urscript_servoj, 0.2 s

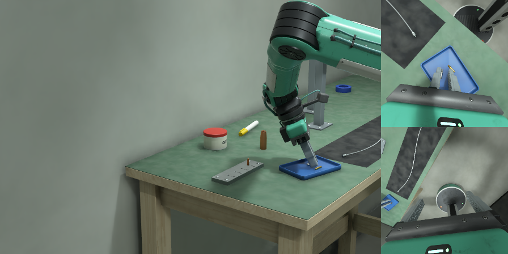R joints 116 12 -91 80 -66 98 -111, 577 24 311, 0 0 -100, 0 -100 0, 110. L joints -36 113 6 98 136 -62 71, 469 489 20, -12 -41 -90, -97 26 0, 18. Torso joints 581. Camera -1054 969 599, 95 -10 -29, -11 -99 -1
servoj([2.0181, 0.2078, -1.5956, 1.3923, -1.1510, 1.7118, -1.9323]) # right
rq_move(0) # right
servoj([-0.6206, 1.9760, 0.0966, 1.7110, 2.3744, -1.0807, 1.2471]) # left
rq_move(213) # left
set_torso([0.581])

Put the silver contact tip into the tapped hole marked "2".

servoj([-0.6495, 1.9659, 0.1259, 1.6814, 2.4084, -1.1134, 1.2189]) # left
